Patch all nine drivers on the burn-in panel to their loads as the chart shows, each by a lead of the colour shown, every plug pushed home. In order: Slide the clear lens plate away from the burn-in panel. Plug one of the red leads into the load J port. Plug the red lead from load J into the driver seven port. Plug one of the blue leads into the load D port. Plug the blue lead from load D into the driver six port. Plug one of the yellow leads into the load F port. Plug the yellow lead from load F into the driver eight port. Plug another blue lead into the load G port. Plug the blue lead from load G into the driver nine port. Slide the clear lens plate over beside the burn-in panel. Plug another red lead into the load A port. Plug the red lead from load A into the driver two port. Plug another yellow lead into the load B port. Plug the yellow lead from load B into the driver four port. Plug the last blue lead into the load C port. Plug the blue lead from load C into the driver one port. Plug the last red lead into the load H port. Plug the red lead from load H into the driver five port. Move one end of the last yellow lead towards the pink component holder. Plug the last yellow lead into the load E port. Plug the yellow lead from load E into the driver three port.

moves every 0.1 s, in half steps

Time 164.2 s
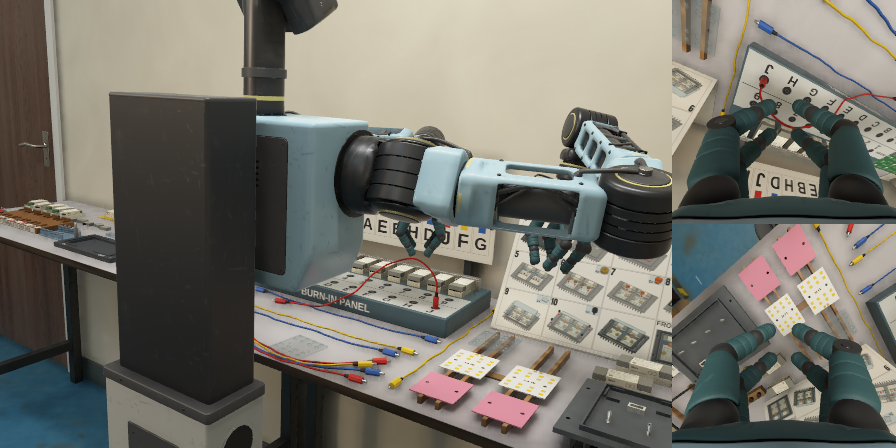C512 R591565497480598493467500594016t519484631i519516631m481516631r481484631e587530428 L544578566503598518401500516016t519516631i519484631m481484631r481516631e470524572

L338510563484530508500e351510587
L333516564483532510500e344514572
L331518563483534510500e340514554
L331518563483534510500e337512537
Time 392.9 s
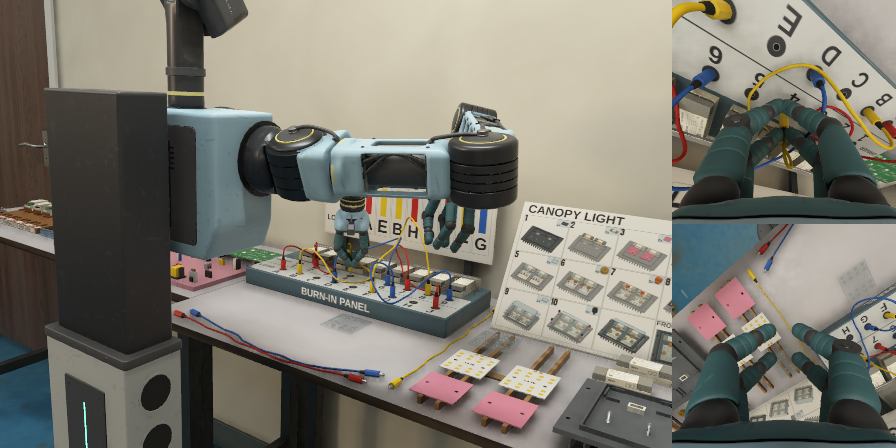C512 R551565526480598493467500594015t519484631i519516631m481517631r481484631e548522455 L512600614502598519400501507000t519503631i519494633m481492632r481508632e437524603

L496508505
L497508500
L497508500
L498510499
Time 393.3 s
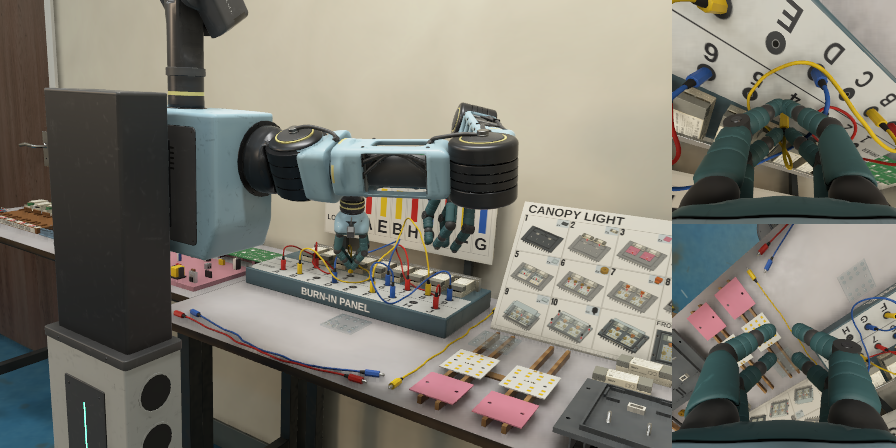C512 R551565526480598493467500594015t519484631i519516631m481517631r481484631e548522455 L512601614502598519400501507000t519503631i519494633m481492632r481508632e437525603

L497512500
L497512500
hold
hold
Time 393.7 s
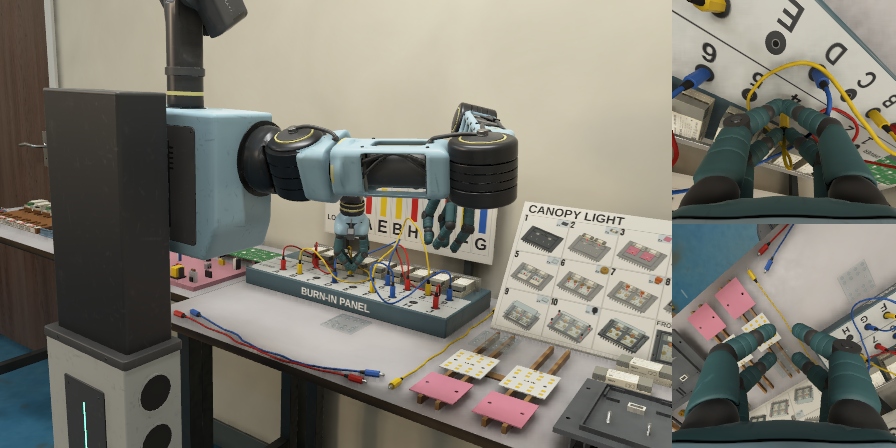C512 R551565526480598493467500594015t519484631i519516631m481517631r481484631e548522455 L512602614503598520400501507000t519503631i519494633m481492632r481508632e437526603

hold
L497510498
L497512498
L497516498
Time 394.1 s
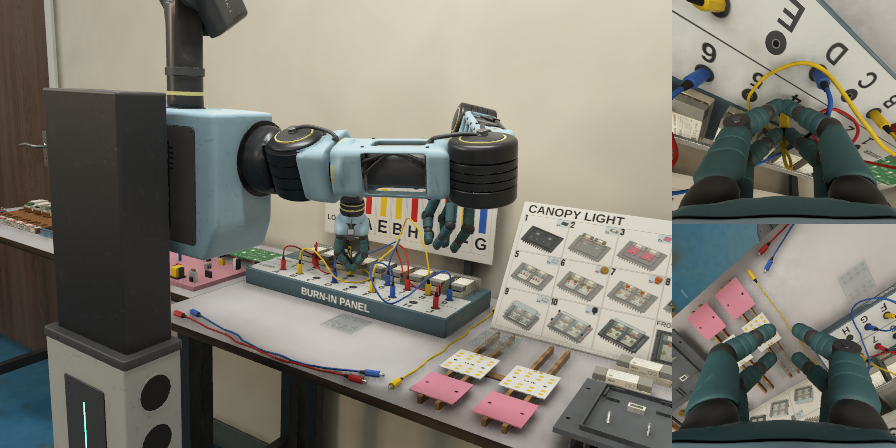C512 R551565526480598493467500594015t519484631i519516631m481517631r481484631e548522455 L512602614503598520400501507000t519503631i519494633m481492632r481508632e437526603

L496520499
L496522499
L496522499
L497518500
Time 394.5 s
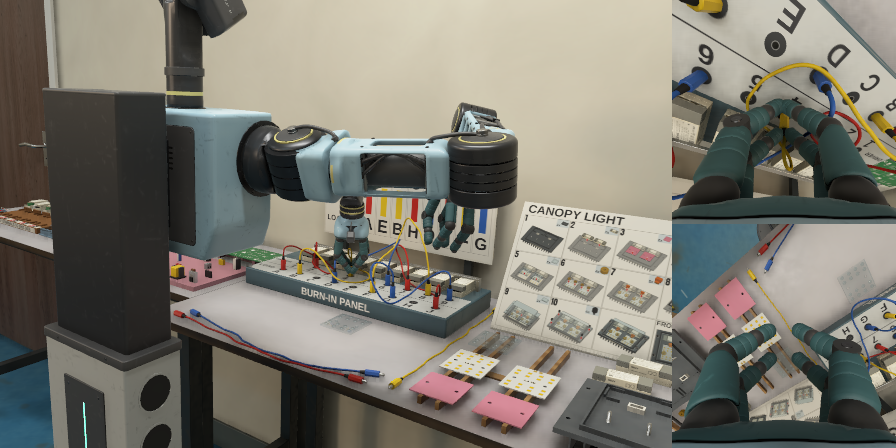C512 R550565526480598493467500594015t519484631i519516631m481517631r481484631e548522456 L512603614503598520400501507000t519503631i519494633m481492632r481508632e438527603

L497514500
L497508500e504498498
L497500500
hold
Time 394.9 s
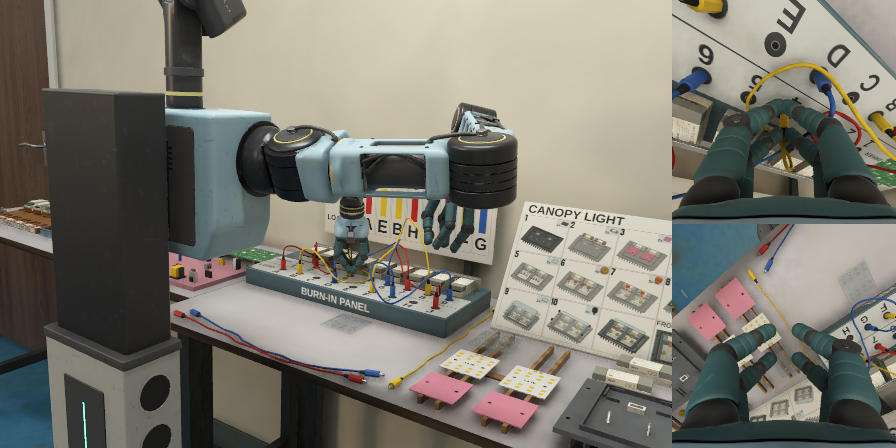C512 R550565526480598493467500594015t519484631i519516631m481517631r481484631e548523456 L512603614503598521400501507000t519503631i519494633m481492632r481508632e438526602

L497500500
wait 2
Lt500475484i500539470m500536474r500464473
Lt500483489i500530479m500527482r500472481
Lt500500497i500508493m500508494r500491494
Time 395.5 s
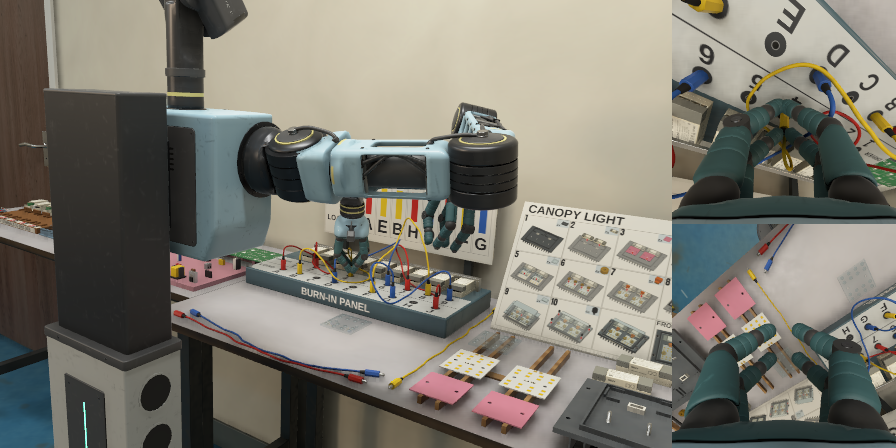C512 R551565526480598493467500594015t519484631i519516631m481517631r481484631e548523455 L512603614502598520400501507000t519503631i519494633m481492632r481508632e438526602

Lt500511500i500492498m500493499r500506499
Lt500512500i500490499m500491500r500508499
Lt500512501m500491501r500508500
Lt500509500m500495500
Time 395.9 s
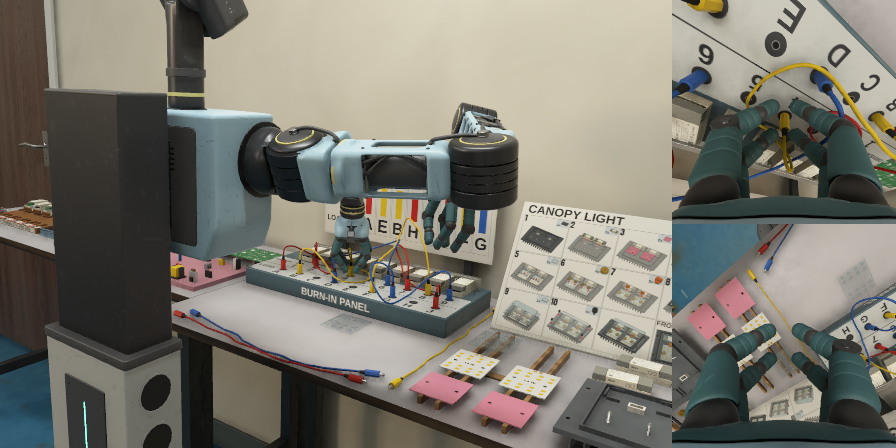C512 R551565526480598493467500594015t519484631i519516631m481517631r481484631e548523455 L512604614502598519400501507012t519515631i519486631m481485631r481515631e438526602

Lm500499500r500502500
L496496499t500503500
L496480499r500499500
L496458499t500500501
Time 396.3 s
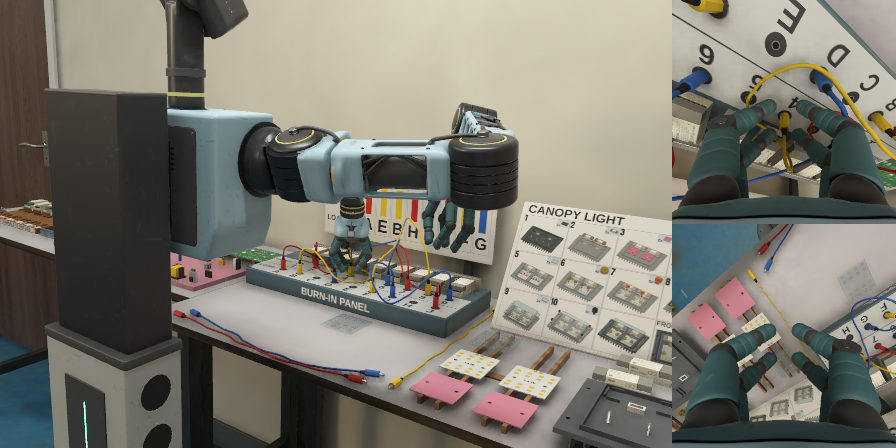C512 R551565526480598493467500594015t519484631i519516631m481517631r481484631e548523455 L512603614502598519400501507019t519520631i519484631m481484631r481517631e438525603

L496424499t500499501
R496498499 L494394501t500498500
R489500502499500502500 L490378500t500497500
R476502505499502504500 L476378502497500500500e475436511
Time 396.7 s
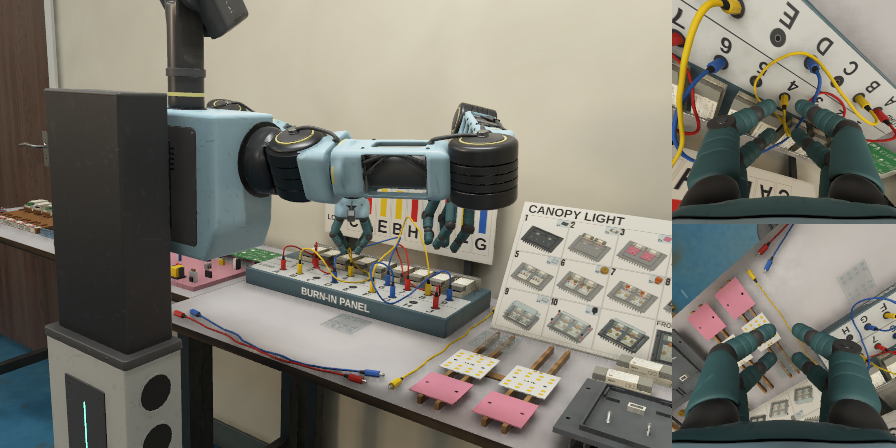C512 R550565526480598493467500594015t519484631i519516631m481517631r481484631e548523455 L512589614503598520400501507018t519518631i519484631m481484631r481516631e435518604

R445508517497504510500 L444400506493498503500t500498500
R413514531495506516500t500497500i500503500m500502500r500498500 L406426513489498502500
R381520545494506523500 L371452518486498502500
R361524552493506527500i500502500e518484553 L349468521482498501500e364474562
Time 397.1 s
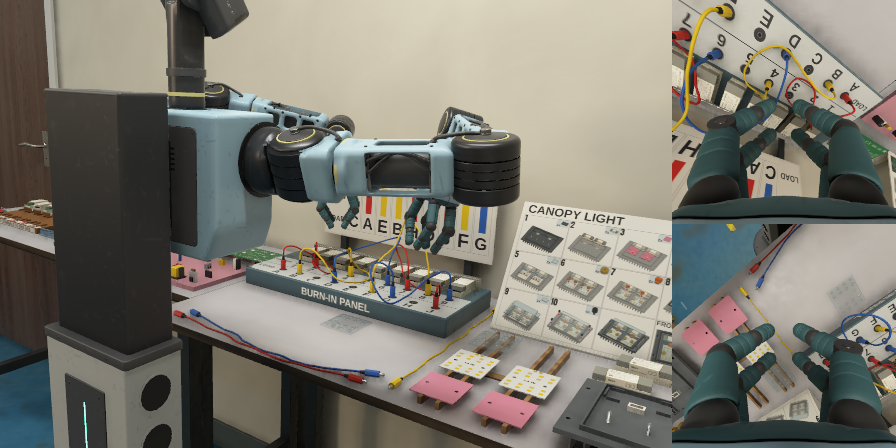C512 R540567530473596491469500595019t519482631i519518631m481518631r481483631e550522459 L501575616502599516400502506016t519516631i519484631m481484631r481516631e423510611

R350526554493508530500e519484563 L339478521480498503500e351482552
R346528552492508531500e518484570 L335482519480498503500e347490540
R346528552494510533500e517490579 L335484519479498505500e345500526
R346530552494510533500e515494588 L335484519479496505500e345510513
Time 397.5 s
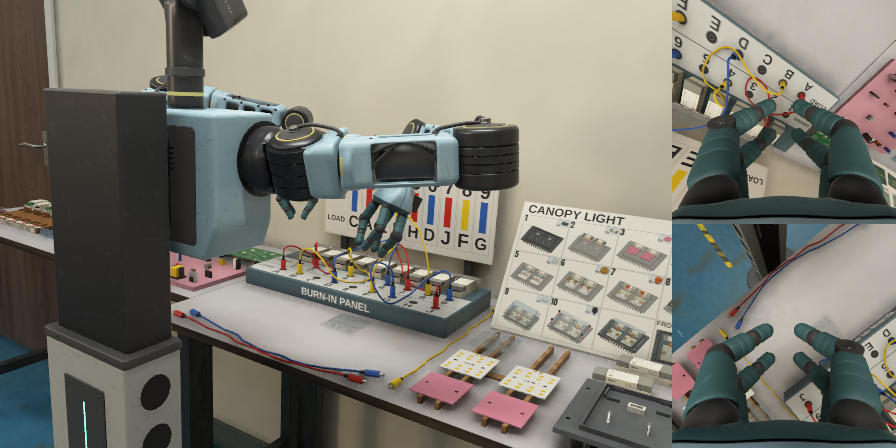C512 R516572539458590489473499596021t519481631i519518631m481519631r481482631e553519470 L476572619502600506400502505016t519516631i519484631m481484631r481516631e398507618

R347530554494510533500 L334484521479496505500e346518502
R347530554494510533500 L334484521479498505500e348522488
R347530554494510533500 L334484521479498505500
R347530554494510533500 L335484519480498503500
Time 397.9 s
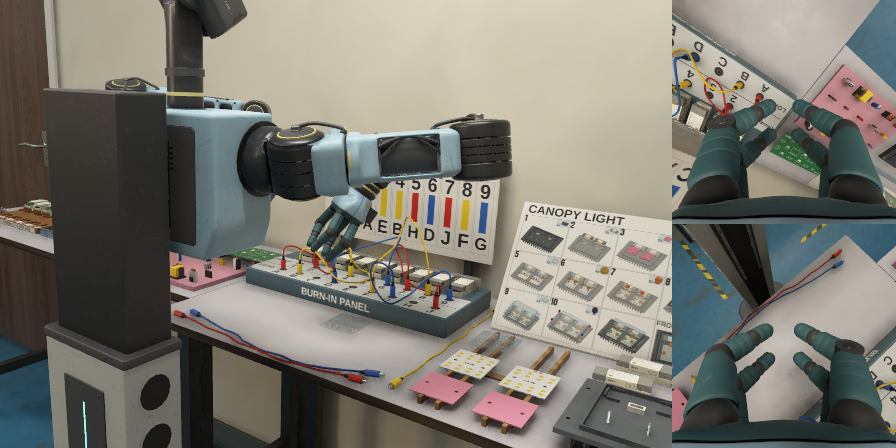C512 R492576548443581487478500597021t519481631i519518631m481519631r481482631e554519486 L450569623501600496400501504016t519516631i519484631m481484631r481516631e373510618

R347530554494510533500 L335484519480498503500
R348530553495510534500 L337484520480498503500
R351532552495512534500e472550606 L343486519479498505500
R357536547497518535500e469558591 L357488517482498504500
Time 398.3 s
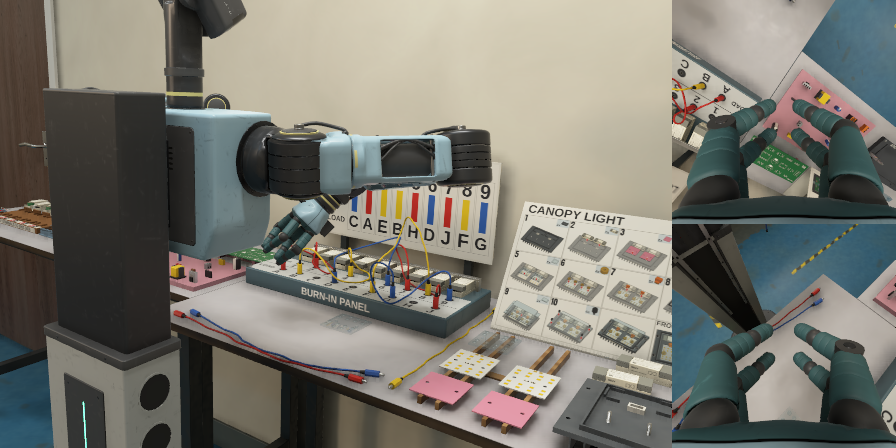C512 R467581557429570487482501598021t519481631i519518631m481519631r481482631e551525505 L424567626501599485400502502016t519516631i519484631m481484631r481516631e351517609

R375546540500528537500e473568562 L387490512485498504500
R392558530502540541500e481584526 L424494506
R410566521506550546500 L459496502
R422574515508558547500
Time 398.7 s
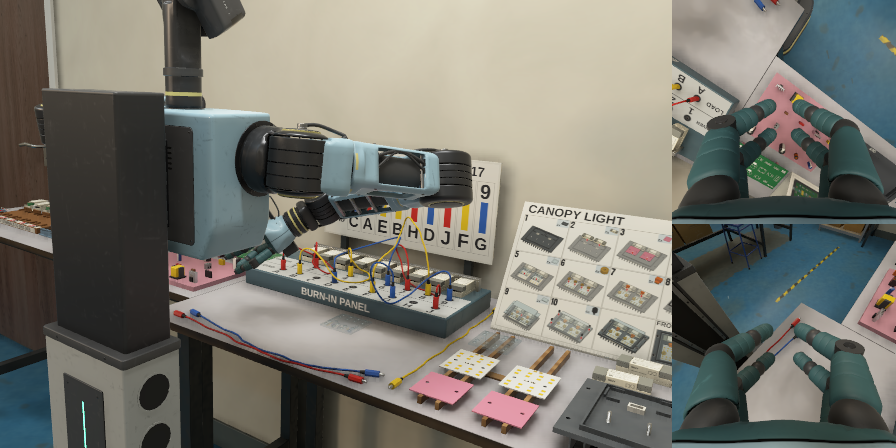C512 R448589563415553500499499600021t519481631i519518631m481519631r481482631e547537513 L409566628501598479400501501016t519516631i519484631m481484631r481516631e343522603

R429578513508560547500
R435582512507558545500 L498498496
R444584509506546536500 L498498496499500502500
R455586507506534526500
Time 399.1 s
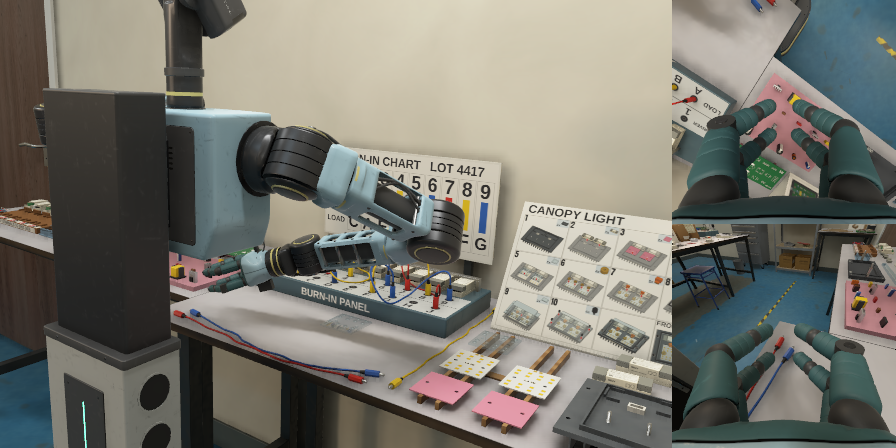C512 R438599566409533524526499597021t519481631i519518631m481519631r481482631e542560505 L409565628500598479400500501016t519516631i519484631m481484631r481516631e342522603

R466574505504520518500
R478558504
R487536501
L501500498
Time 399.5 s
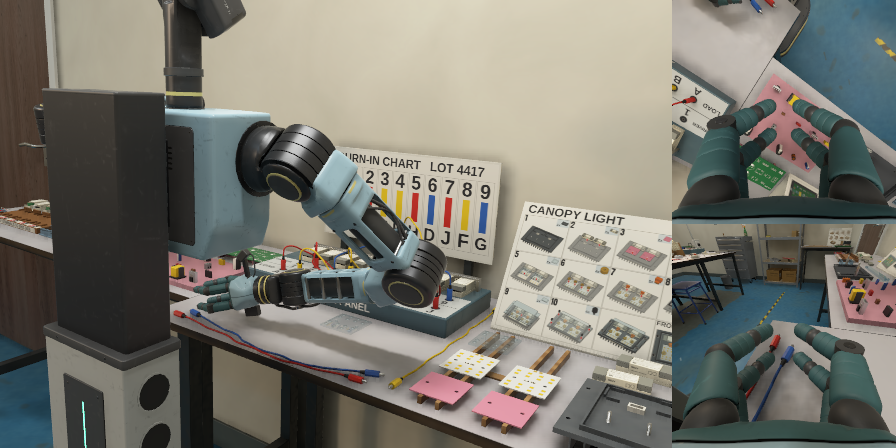C512 R432611568409523535536501593021t519481631i519518631m481519631r481482631e534573498 L409565628500598478400500501016t519516631i519484631m481484631r481516631e343522603

hold
hold
hold
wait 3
R504500498 L504498495
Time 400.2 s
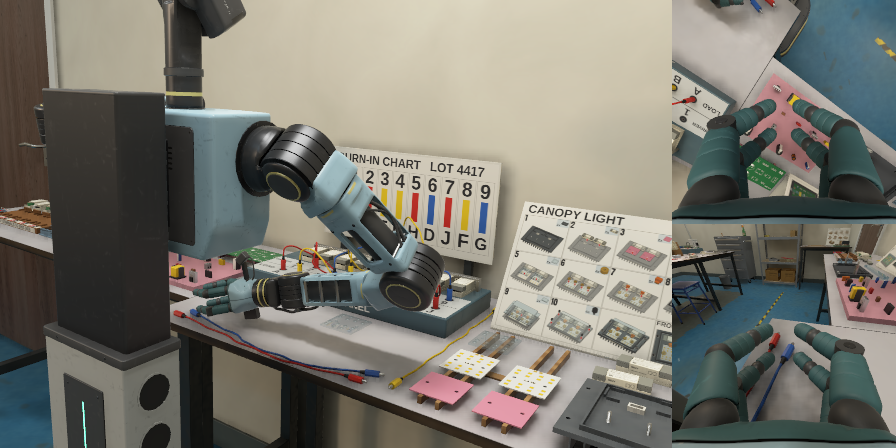C512 R432612568409523536537500593021t519481631i519518631m481519631r481482631e534574497 L409565628500598478400500501016t519516631i519484631m481484631r481516631e343522603

hold
hold
R502500497
hold
hold
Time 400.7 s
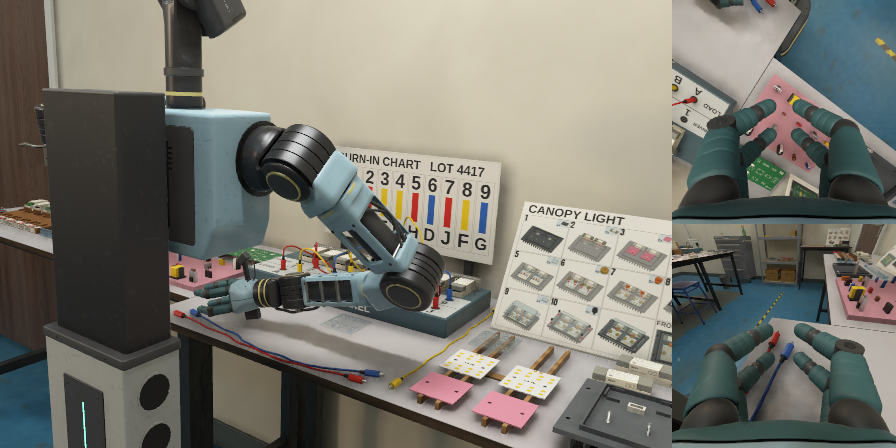C512 R433612568409523536537500593021t519481631i519518631m481519631r481482631e534574497 L409565628500598478400500501016t519516631i519484631m481484631r481516631e343522603

R495502496502508501500i500501500r500499500
R491504496502514501500
R488510496502522501500
R488514496500524500500
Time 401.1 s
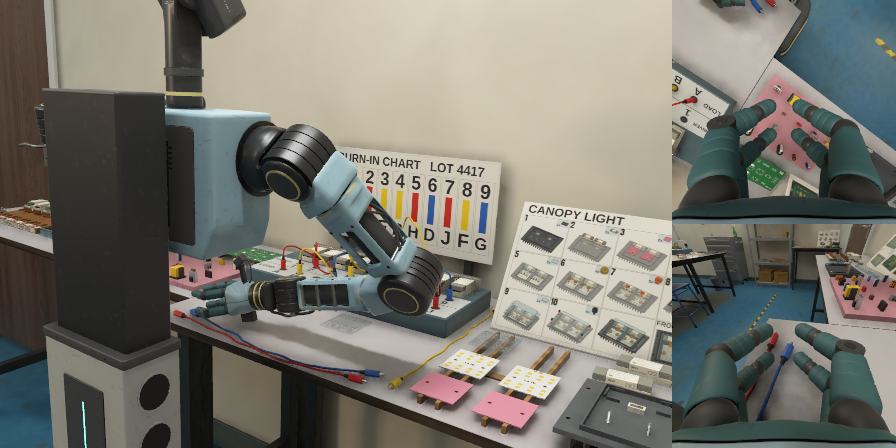C512 R431613568412522543544500590022t519481631i519519631m481519631r481481631e533575495 L409565628500598478400500501016t519516631i519484631m481484631r481516631e343522603

R492520497500520500500
R498520499
R506516505
R511510508
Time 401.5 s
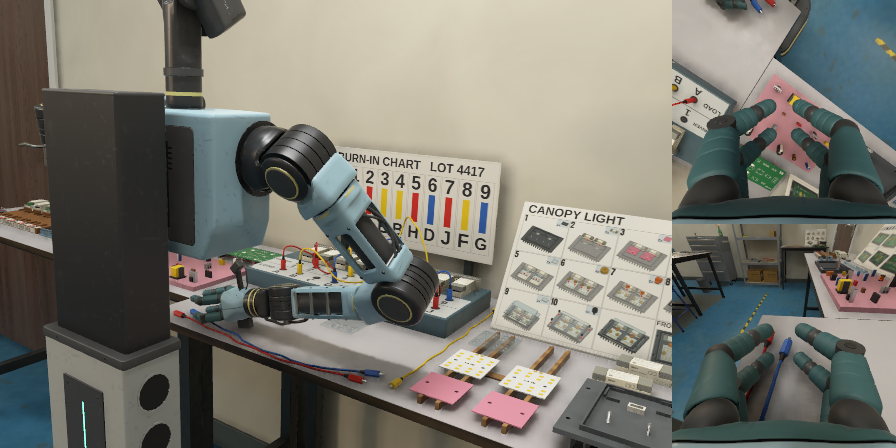C512 R431616568415522548550500587022t519481631i519519631m481519631r481481631e530578492 L409565628500598478400500501016t519516631i519484631m481484631r481516631e343522603

R513506509
R510502507
R505504504
R500506497
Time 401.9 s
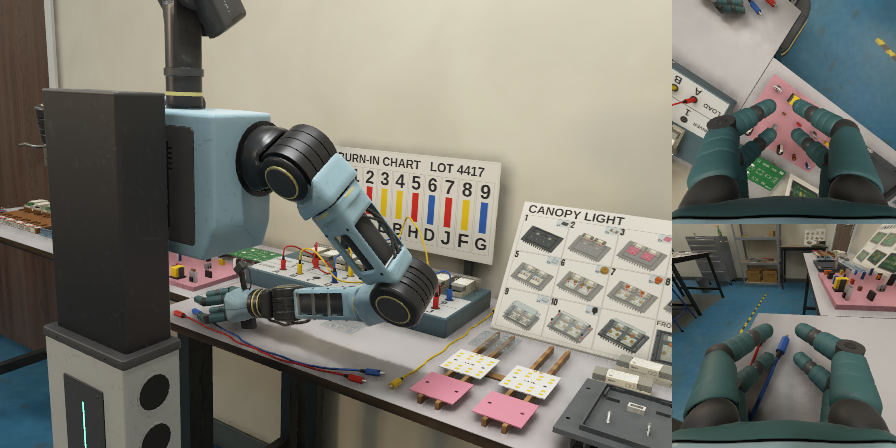C512 R432617570415522548550500587022t519481631i519519631m481519631r481481631e530579492 L409565628500598478400500501016t519516631i519484631m481484631r481516631e343522603

R496510495
R496510495t500504500i500495500m500495500r500505500
R498508496
Rt500504500i500495500
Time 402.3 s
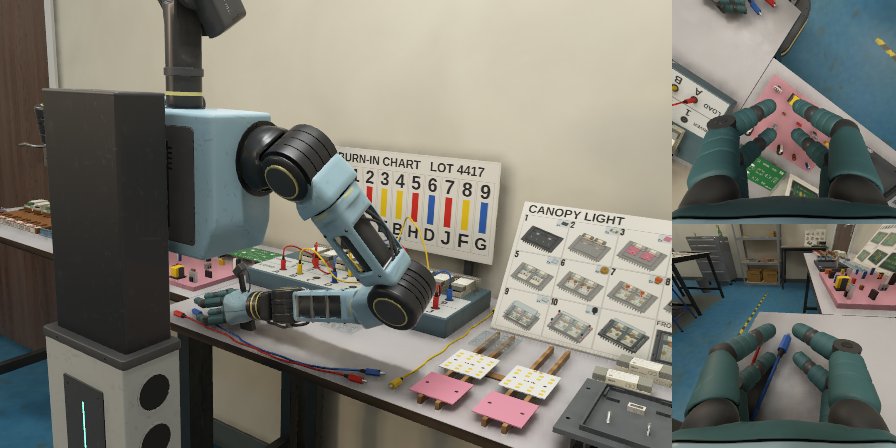C512 R432617569415522548550500587015t519485631i519516631m481518632r481483631e529580491 L409565628500598478400500501016t519516631i519484631m481484631r481516631e343522603

Rt500504500i500495500m500494500r500505500
Rt500504500i500495500m500493499r500506500
Rt500504500i500495500m500493499
Rt500504500i500495500m500492499r500507499
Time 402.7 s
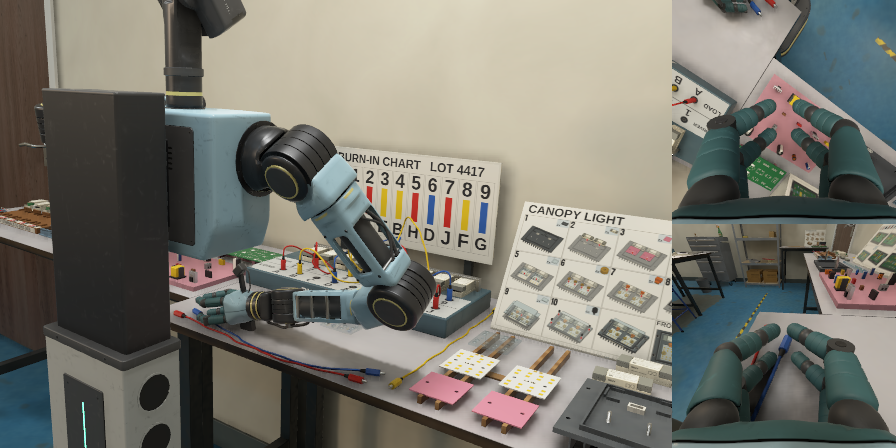C512 R432617569415522548550500587004t519489631i519510631m481516632r481484632e529580491 L409565628500598478400500501016t519516631i519484631m481484631r481516631e343522603

Rt500504500i500495500m500492499r500508499
Rt500505500i500495500m500492499r500508499
Rt500505500i500495500m500492499r500508499
Rt500505500i500494500m500492499r500509499
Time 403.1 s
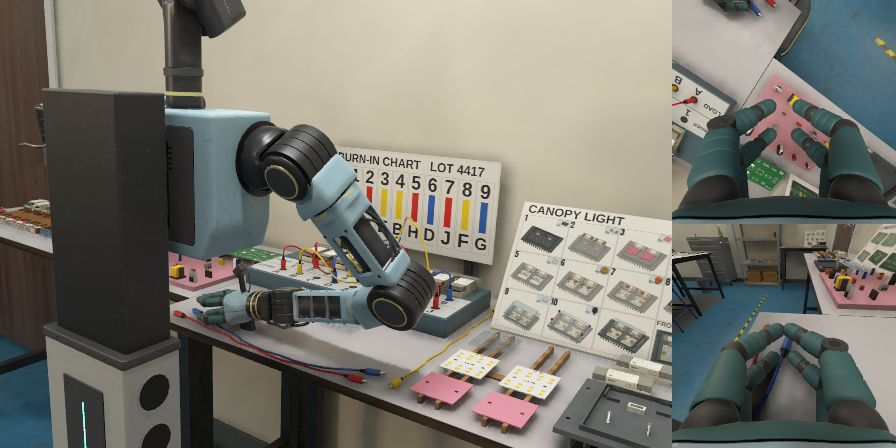C512 R432617569415522548550500587000t519493631i519507632m481512632r481487633e529580491 L409565628500598478400500501016t519516631i519484631m481484631r481516631e343522603

R500496500t500506499i500493499m500491498r500509498
R497486500t500506499m500491498r500510498
R496476502m500496499r500510498
R496468499t500506497i500489495m500491496r500510496
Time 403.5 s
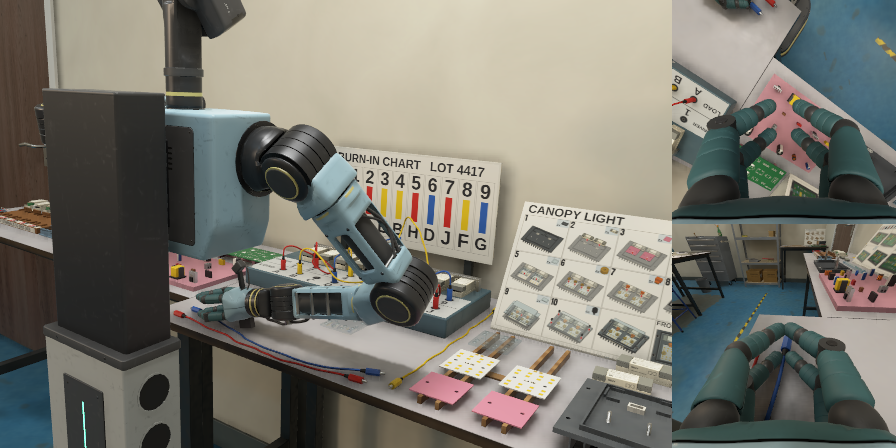C512 R431615570415522549550500587000t519495633i519507633m481509633r481491633e530579492 L409566628500598478400500501016t519516631i519484631m481484631r481516631e343522603

R498474499t500514493i500477488m500478489r500521489
Rt500522487i500465477m500467479r500532479
Rt500527482i500460469m500460471r500539471
Ri500460469
Rt500526483m500462471
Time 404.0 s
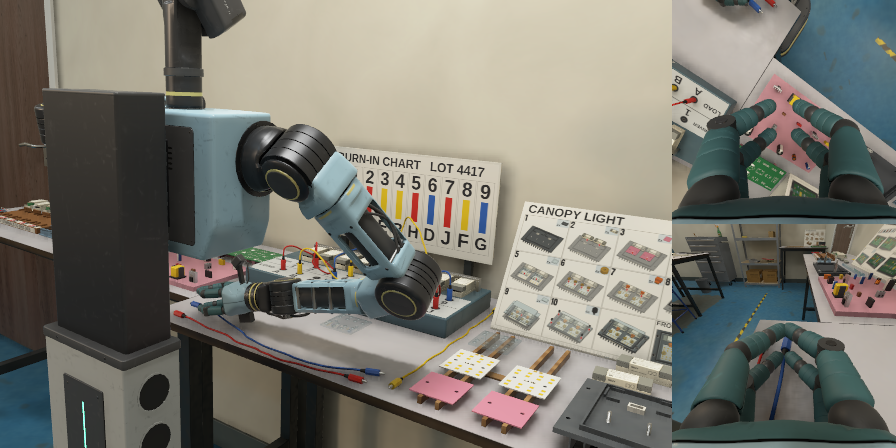C512 R431613570415522549550500587000t519496631i519506633m481508633r481492633e532577494 L409565628500598478400500501016t519516631i519484631m481484631r481516631e343522603

Rt500522486i500465475m500466477r500533477
Rt500518490i500470481m500471483r500528483
Rt500514493i500476487m500477488r500523488
Rt500511495i500480490m500482491r500518491
Rt500512494i500479489m500480490r500520490
Rt500514493i500477488m500479489r500521489
R506488502500496497500i500476487m500477488r500522488
R517472510497488490500t500515492i500475486m500476487r500523487
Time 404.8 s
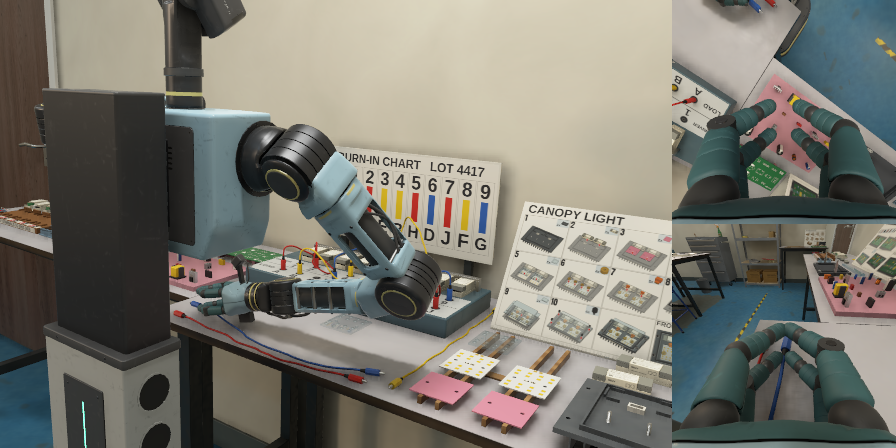C512 R431612570415523548549500587000t519496632i519506633m481508633r481492633e532576495 L409565628500598478400500501016t519516631i519484631m481484631r481516631e343522603

R535442523495474479500t500516492i500474485m500475486r500525486
R556414538490460466500t500517491i500473484m500474485r500526485
R571394549487448456500i500471482m500473484r500527484
R580384553485442449500t500518490i500470482m500472483r500528483
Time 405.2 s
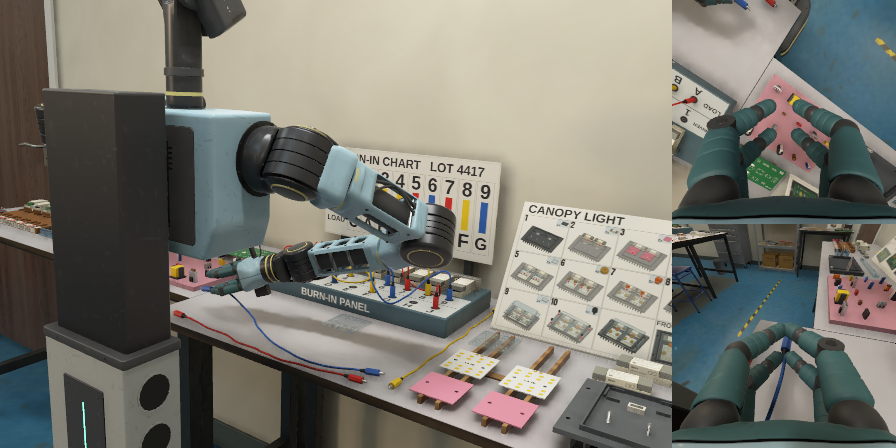C512 R438602575412536532533497594000t519496632i519506633m481508633r481492633e542555512 L409565628499598478400500501016t519516631i519484631m481484631r481516631e343522603

R582388554487446443500t500519489i500469480m500471482r500529482
R580400556489454437500i500468479m500470481r500530481e481336580
R578424559493464431500i500469480
R577448564495474425500t500515492i500474485m500476487r500524487
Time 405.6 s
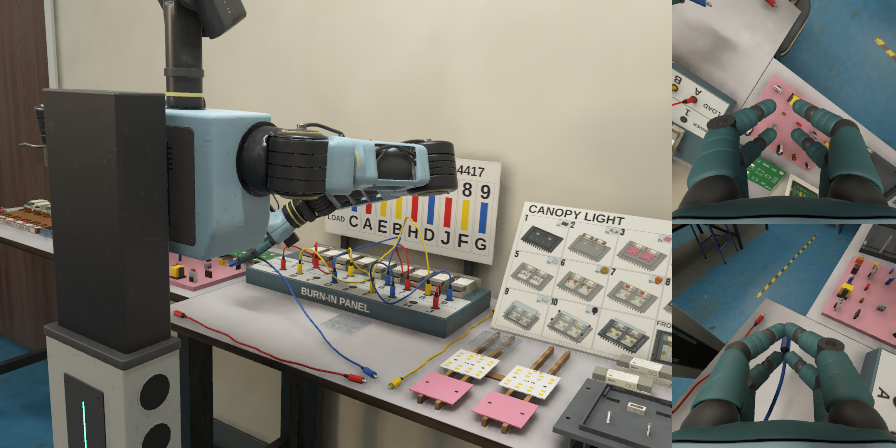C512 R451587583423564506506498600000t519496632i519506633m481508633r481492633e541529524 L409565628499598478400500501016t519516631i519484631m481484631r481516631e343522603

R578466566500482421500t500511495i500480490m500482491r500518491
R579478568503486418500t500508496i500486493m500487494r500512494
R581482566506488418500i500485493m500486494r500513494e416406555
R581484566506488418500t500510496i500483492m500484493r500515493e405416552
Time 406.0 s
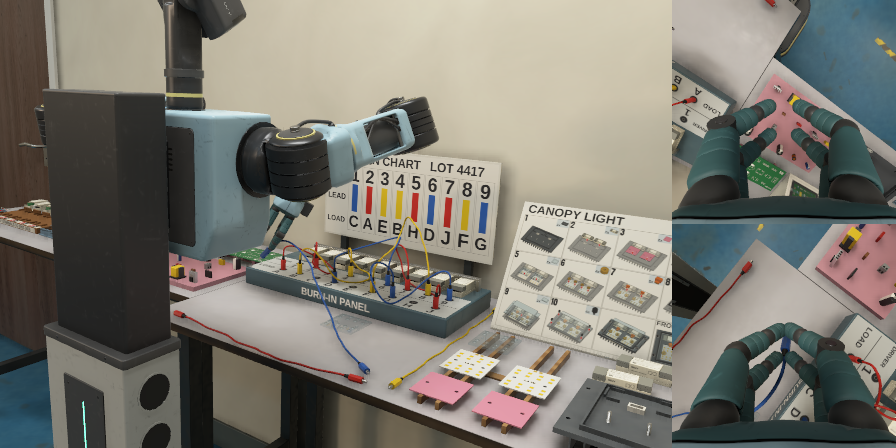C512 R464584594456590501495497600000t519495632i519506633m481509633r481491633e531512534 L409565628499598478400500501016t519516631i519484631m481484631r481516631e343522603

R581486566506488418500t500511495i500482491m500483492r500517492e399432550
R581488566506488418500i500480490m500482491r500518491e396450548
R577496564506488423500t500512494i500479489m500481490r500519490e401472544
R571508559507490433500t500513494i500478489m500479490r500520490e412494543
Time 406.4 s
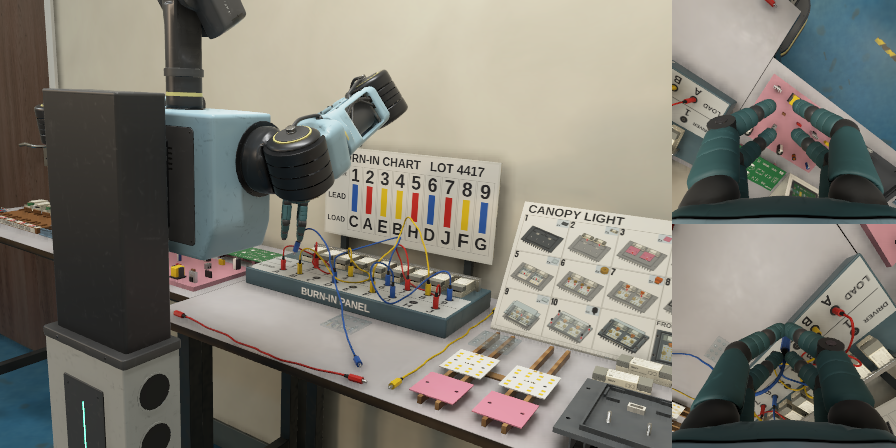C512 R478582604498600501488499599000t519496632i519506633m481508633r481491633e516503541 L409565628499598478400500501016t519516631i519484631m481484631r481516631e343522603

R558520550504492451500t500514493i500477487m500478489r500521489e435516535
R540530537502494470500t500515492i500476486m500477488r500523488e463534527
R525528520502496484500i500474485m500476487r500524487e486538519
Rt500516491i500473484m500475486r500525486
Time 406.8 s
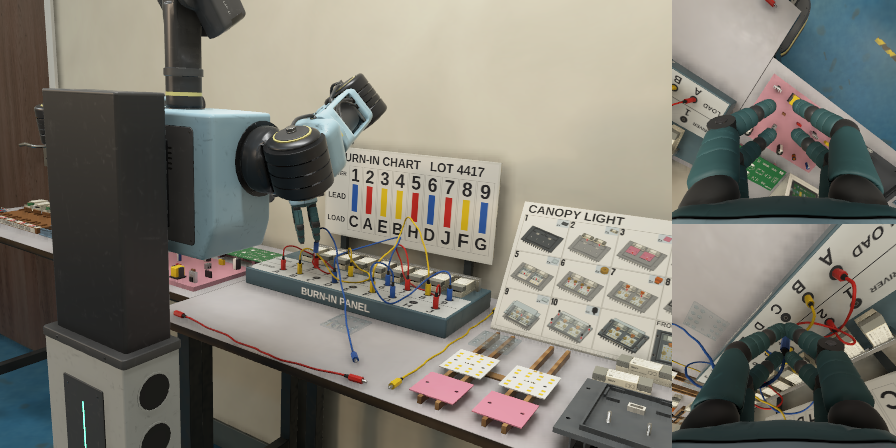C512 R486586612519598502484501599000t519496632i519506633m481508633r481492633e509506546 L409565628500598478400500501016t519516631i519484631m481484631r481516631e343522603

R504508501502500497500t500517491i500472483m500474485r500526485
Ri500471482m500473484r500527484
Rt500518490i500470481m500472483r500528483
Rm500471483
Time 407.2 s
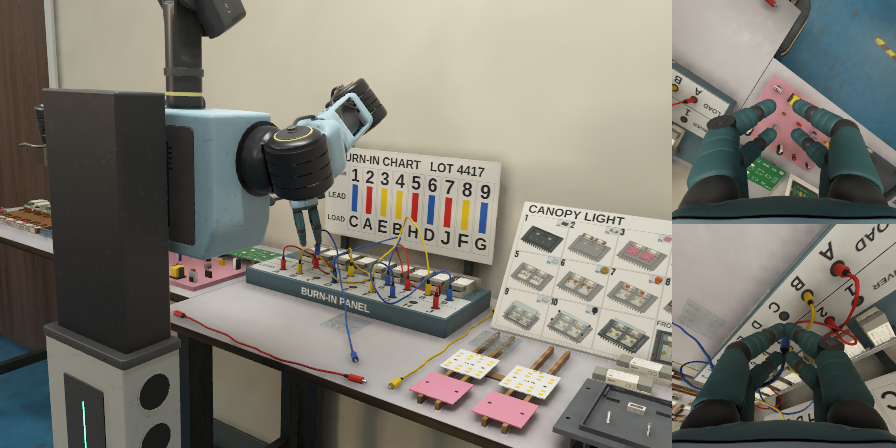C512 R487587612520598503484500599000t519496632i519506633m481508633r481492632e509507546 L409565628500598478400500501016t519516631i519484631m481484631r481516631e343522603

Rt500514493i500475486m500477488r500523488
Rt500510495i500481491m500483492r500517492
Rt500508496i500485493m500487494r500513494
Rt500509496i500484492m500486493r500514493
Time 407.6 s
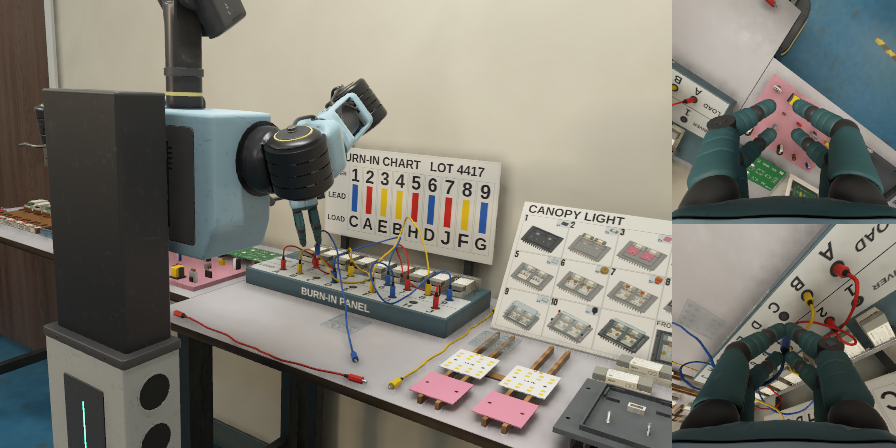C512 R487587612520598503484500599000t519496632i519506634m481508633r481491633e509507546 L409565628500598478400500501016t519516631i519484631m481484631r481516631e343522603

Rt500510496i500482492m500484493r500516493
Rt500511495i500481490m500483492r500517492
Rt500512494i500480489m500481491r500518491
Ri500479488m500480490r500519490
Rt500513494i500477488m500479490r500521490
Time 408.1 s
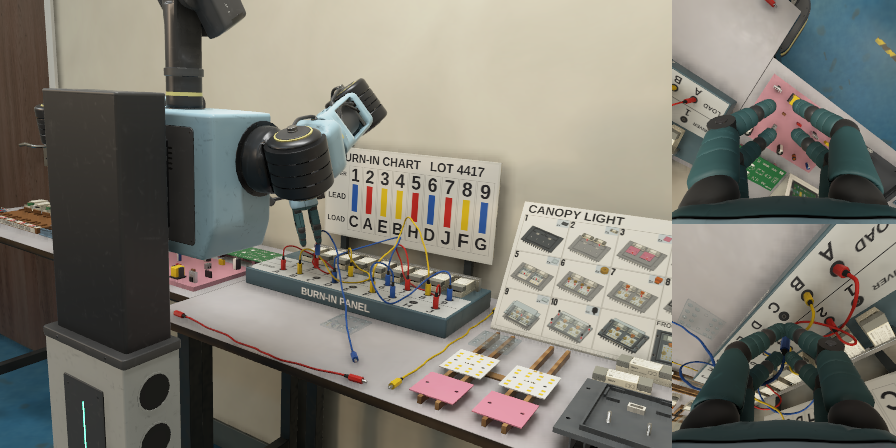C512 R487587612520598503484500599000t519496632i519506633m481508633r481491632e509507546 L409565628500598478400500501016t519516631i519484631m481484631r481516631e343522603

Rt500514493i500476487m500478489r500522489
Rt500515493i500475486m500477488r500523488
Rt500516492i500474485m500476487r500524487
Rt500516491i500473484m500474486r500525486
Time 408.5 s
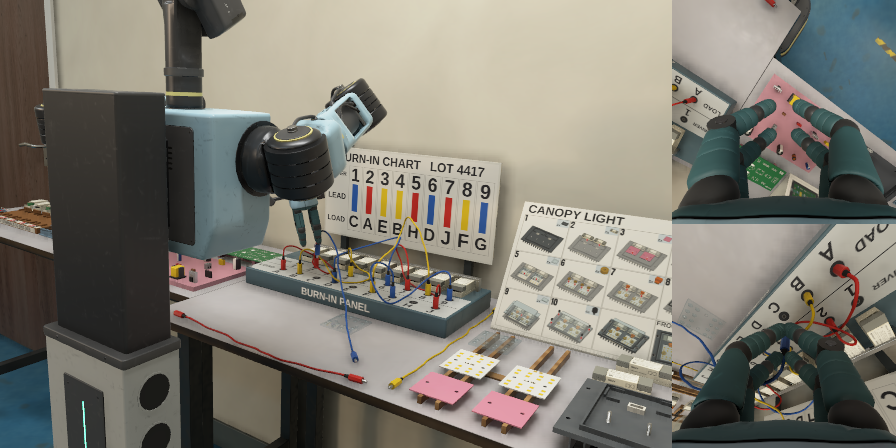C512 R487587612520598503484500599000t519496632i519506633m481508633r481491633e509507546 L409565628500598478400500501016t519516631i519484631m481484631r481516631e343522603

Rt500517491i500472483m500473485r500527485
Rt500518490i500471482m500472484r500528484
Rt500515492i500473485m500475487r500525487
Rt500511495i500479490m500481491r500519491
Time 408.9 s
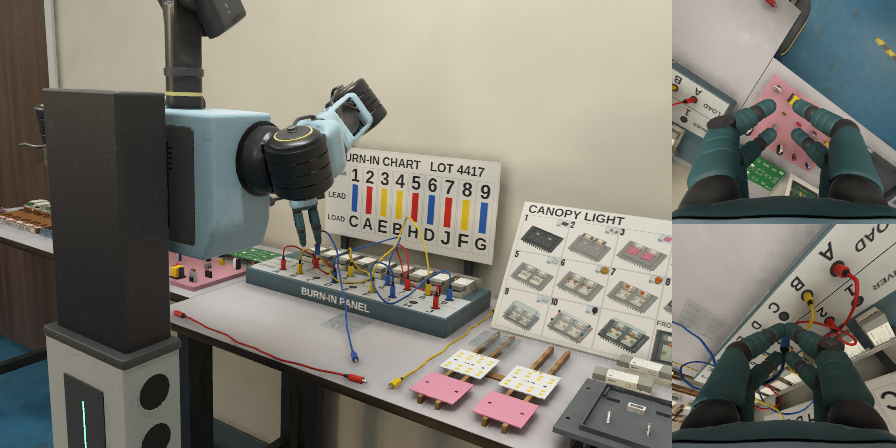C512 R487587612520598503484500599000t519496632i519506633m481508633r481491633e509507546 L409565628500598478400500501016t519516631i519484631m481484631r481516631e343522603

Rt500508496i500485493m500487494r500513494
hold
Rt500509496i500483492m500485493r500515493
Rt500510495i500482491m500484492r500516492
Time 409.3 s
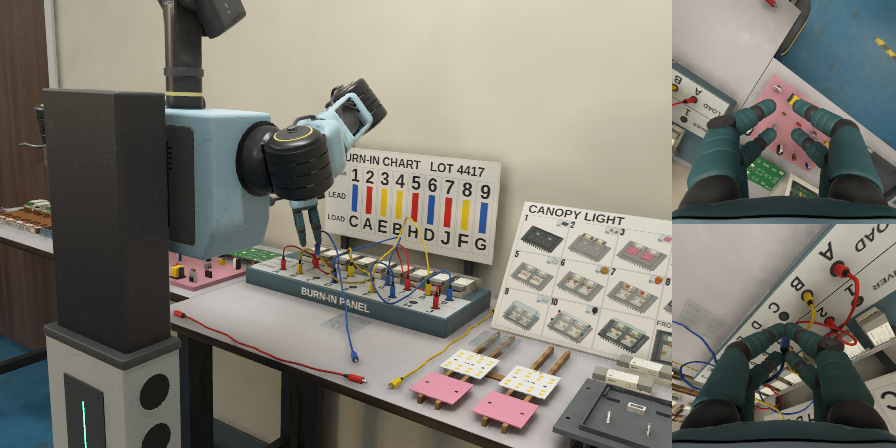C512 R487587612520598503484500599000t519496632i519507634m481508633r481491633e509507546 L409565628500598478400500501016t519516631i519484631m481484631r481516631e343522603

Rt500511495i500480490m500482492r500518492
Rt500512494i500479489m500481491r500519491
R497498498t500513494i500478488m500480490r500520490
R488498496498500499500t500513493i500477487m500479489r500521489
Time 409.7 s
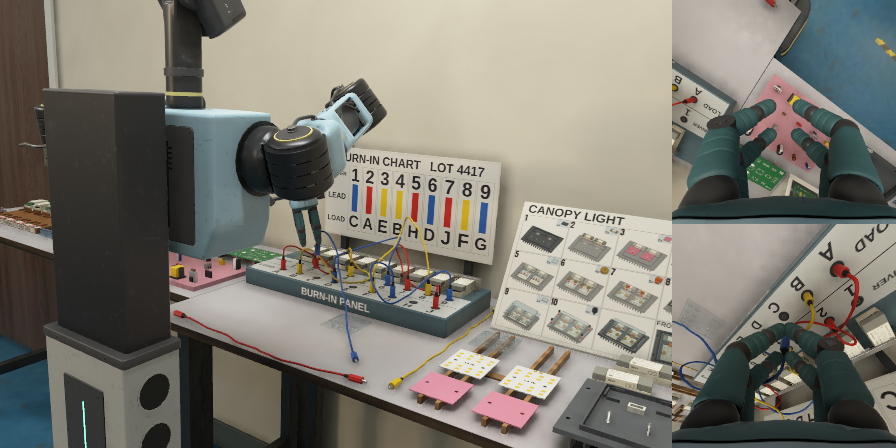C512 R486587612520598503484500599000t519496632i519506634m481508633r481491633e509507546 L409565628500598478400500501016t519516631i519484631m481484631r481516631e343522603

R475498494494500498500t500514493i500475486m500478488r500523488
R461498492490500497500t500515492i500474485m500476487r500524487e470524518
R457504491488500496500t500516492i500473484m500475486r500525486e466534520
R466514493488500496500t500515492i500474485m500476487r500524487e468542521
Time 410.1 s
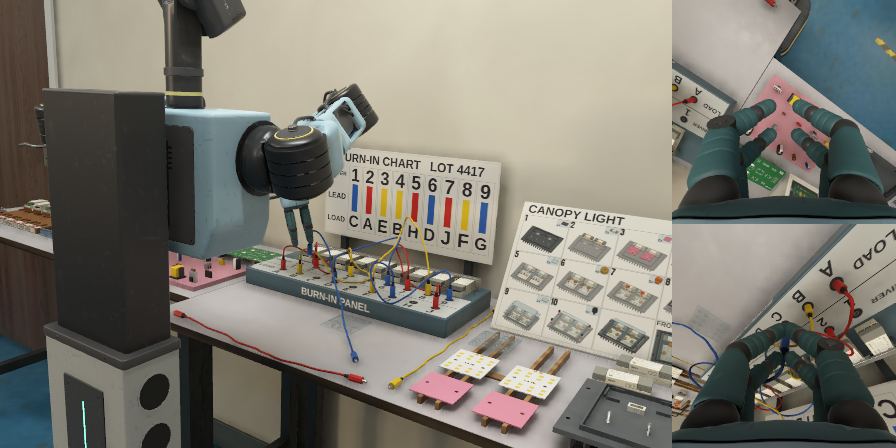C512 R481588611522598498484506599000t519496632i519506633m481508633r481491633e505510548 L409565628500598478400500501016t519516631i519484631m481484631r481516631e343522603

R485530494490500497500t500511495i500480490m500482491r500518491e481550516
R508544499t500508497i500485493m500487494r500513494e495550511
R524550500e505546506
R533546502t500509496i500483492m500485493r500515493
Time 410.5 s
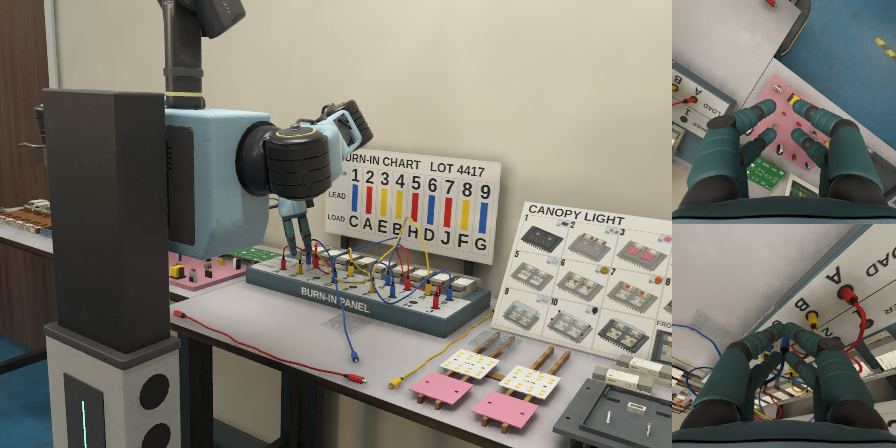C512 R481593611523597494484510598000t519496632i519506634m481508633r481491633e504517550 L409565628500598478400500501016t519516631i519484631m481484631r481516631e343522603

R532536501t500510495i500482491m500484492r500516492
R527526500t500511495i500481491m500483492r500518492
R520518500t500512494i500479489m500482491r500519491
R514512501t500513494i500478488m500480490r500520490
